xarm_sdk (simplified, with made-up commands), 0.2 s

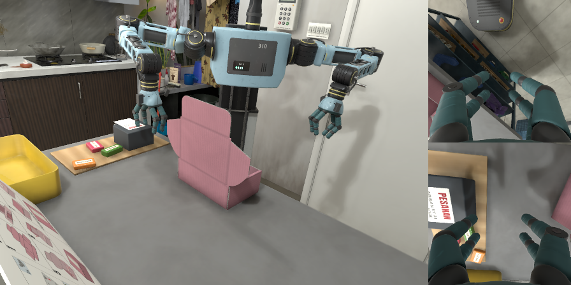R 333 -389 949, 1 -1 -100, 65 76 0, 71, tips 18 -44 131, 19 44 131, -19 44 131, -19 -44 131. L 344 253 961, 8 -21 -97, 1 98 -21, 33, tips 18 25 131, 19 -25 131, -19 -25 131, -19 24 131. Base. Camera 1325 -253 1334, -91 10 -40, 7 99 8
right.set_servo_cartesian([333.2, -388.6, 948.9, 179.9, 0.6, 139.3])
right.set_gripper_position(540)
right.move_thumb(18.1, -43.6, 131.1)
right.move_index(18.6, 43.6, 131.1)
right.move_middle(-18.6, 43.7, 131.1)
right.move_ring(-18.6, -43.7, 131.2)
left.set_servo_cartesian([344.4, 253.3, 961.0, -168.1, 4.9, -179.8])
left.set_gripper_position(254)
left.move_thumb(18.1, 24.9, 131.1)
left.move_index(18.6, -24.6, 131.2)
left.move_middle(-18.6, -24.7, 131.1)
left.move_ring(-18.6, 24.4, 130.9)
base.move(0.0, 0.0, 0.0)

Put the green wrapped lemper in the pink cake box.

right.set_servo_cartesian([335.0, -468.6, 950.3, 180.1, 3.9, 141.3])
right.set_gripper_position(542)
right.move_thumb(18.1, -43.8, 131.1)
right.move_index(18.6, 43.9, 131.1)
right.move_middle(-18.6, 44.0, 131.1)
right.move_ring(-18.6, -44.0, 131.2)
left.set_servo_cartesian([344.6, 253.3, 961.1, -168.1, 4.9, -179.8])
left.set_gripper_position(257)
left.move_thumb(18.1, 25.1, 131.2)
left.move_index(18.6, -25.0, 131.3)
left.move_middle(-18.6, -25.0, 131.6)
left.move_ring(-18.6, 24.7, 131.0)
base.move(0.1, -0.1, 0.0)
